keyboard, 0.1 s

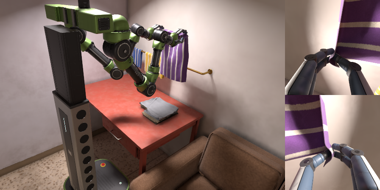R 301 257 1394, 74 -26 61, -21 -96 -16, 0, tips 0 -5 141, 12 7 145, -12 7 144. L 156 258 1572, 75 -26 61, 20 97 16, 0, tips 0 4 146, 12 -4 147, -12 -4 147. Base. Camera 1747, 2 47 88, 100 -4 0

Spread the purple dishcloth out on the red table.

R> f15 w1 k1 L> f15
